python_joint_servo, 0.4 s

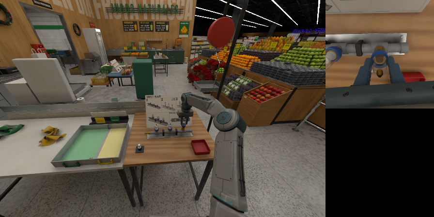R joints 25 57 53 65 -43 77 -167, 700 0 123, -1 0 -100, 18 -98 0, 30. Torso joints 478. Camera 13 152 691, 84 2 -53, 3 -100 0
arm.servo_j([0.439, 0.990, 0.928, 1.138, -0.751, 1.350, -2.917])
arm.gripper.move(0.030)
torso.move(0.478)

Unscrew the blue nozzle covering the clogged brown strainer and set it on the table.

arm.servo_j([0.522, 0.870, 1.004, 1.317, -0.719, 1.340, -2.844])
arm.gripper.move(0.001)
